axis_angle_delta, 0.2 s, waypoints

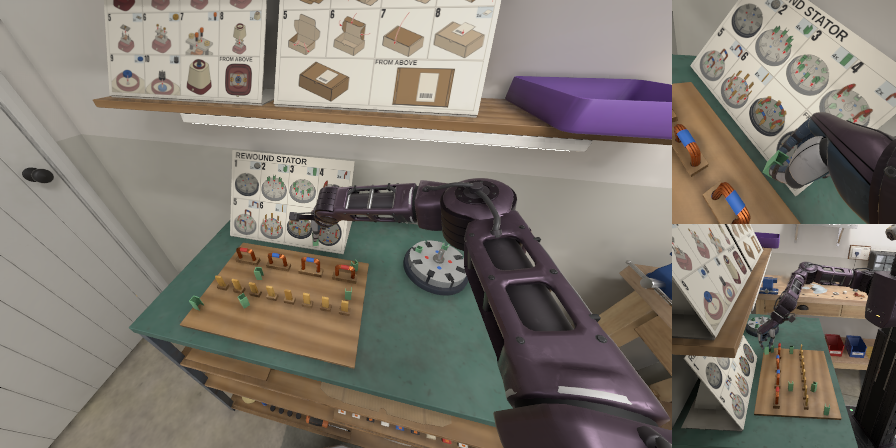R 630 -9 973, 0 17 -99, 100 -2 0, 5, tips 12 26 104, 13 51 105, 6 37 56, -8 33 51, -18 33 46. Base. Head -7 39. Camera 138 -7 1416, 77 -10 -64, -13 -99 0

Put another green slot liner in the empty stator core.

position: -0.1 -0.1 0.1; rotation: 0.65 0.76 -0.01 0.4; gripper: 0.0; thumb: 0.0 0.7 -0.2; index: 0.1 -0.6 -0.2; middle: 0.0 0.0 0.1; ring: 0.0 0.1 -0.1; little: 0.0 0.1 -0.1
base: -1.2 -2.9 0.0
head: 0.2 0.1
